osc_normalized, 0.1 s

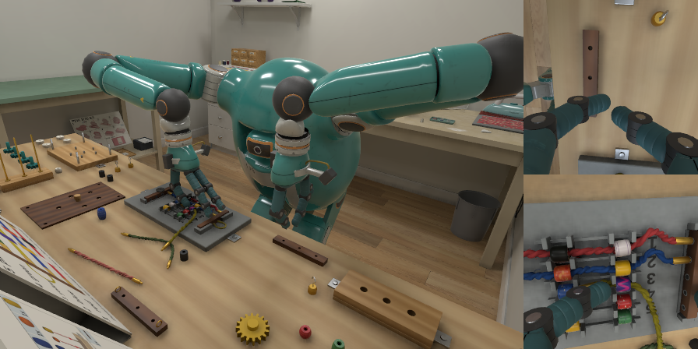R 399 -27 34, 1 14 -99, 1 99 14, 84, tips 0 -9 143, 12 102 130, -12 82 143. L 381 243 93, -7 0 -100, 100 0 -7, 48, tips 0 9 145, 12 -9 146, -12 -103 128. Base. Camera 851 517 434, -73 -54 -42, -60 80 4

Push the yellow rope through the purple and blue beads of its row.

[0.001, -0.017, 0.003, 0.000, 0.000, 0.000, -0.35, 0.000, 0.007, -0.005, 0.000, 0.000, 0.000, 0.000, 0.000, 0.000, 0.000, 0.000, 0.000, 0.000, 0.000, 0.000, 0.23, 0.000, 0.000, 0.000, 0.000, 0.000, 0.000, 0.000, 0.000, 0.000, 0.000, 0.000, 0.000]
